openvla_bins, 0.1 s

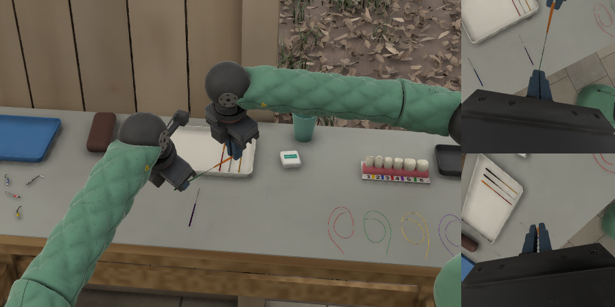R 9 -4 1522, 7 62 78, 70 53 -48, 6. L -98 59 1435, 26 43 87, 71 53 -47, 0. Camera 1069, 0 -80 -59

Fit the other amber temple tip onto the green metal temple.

125 129 126 128 128 128 0 128 128 128 128 128 128 0
